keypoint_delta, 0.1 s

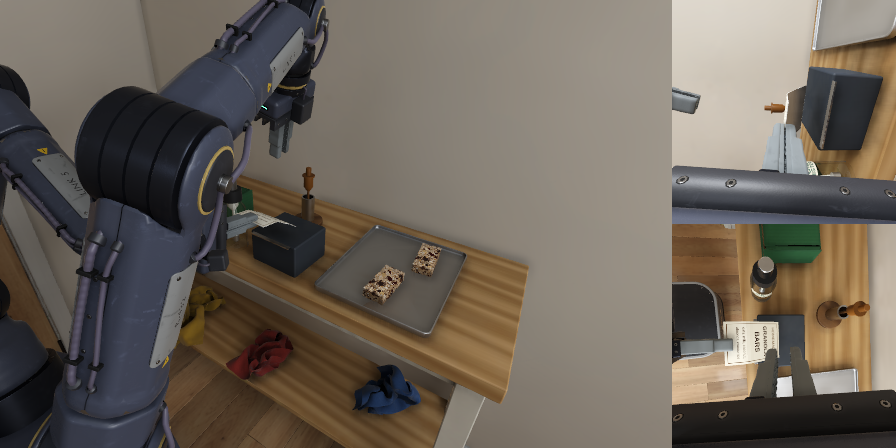R -92 198 621, -16 93 32, 48 -21 85, 13. L -142 318 560, 54 14 83, -8 99 -12, 0. Base. Camera 460, 3 49 87, 100 -6 0

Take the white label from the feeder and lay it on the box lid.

R500500500 L492454506496504502496495503 B500500500
